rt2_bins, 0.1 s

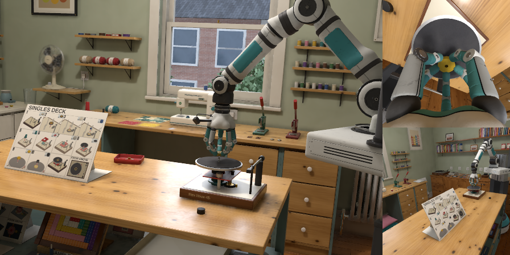R 571 171 170, 0 0 -100, 17 -98 0, 33, tips 0 -25 146, 23 -8 145, 15 20 146, -14 20 145, -22 -8 145. Base. Camera -572 1287 538, 75 -64 -17, -64 -77 5

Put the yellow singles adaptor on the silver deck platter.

0 128 128 127 128 128 128 225 128 128 128 128 128 128 128 128 128 128 128 128 128 128 128 128 128 128
